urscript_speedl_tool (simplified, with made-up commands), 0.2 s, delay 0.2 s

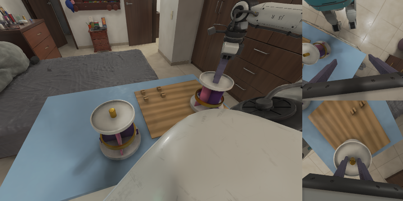R 312 309 504, 0 100 0, 45 0 89, 38. L -340 185 69, 0 100 0, -61 0 -79, 128. Base. Head -52 42. Camera 502, 0 67 74, 100 0 0

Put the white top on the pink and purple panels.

right: speedl(in_tool([0.002, -0.014, -0.133, 0.00, 0.00, 0.00]), a=5)
right: rq_move(179)
left: speedl(in_tool([0.000, 0.000, 0.000, 0.00, 0.00, 0.00]), a=5)
left: rq_move(0)
set_base([0.000, 0.000, 0.00])
set_head([0.00, 0.00])
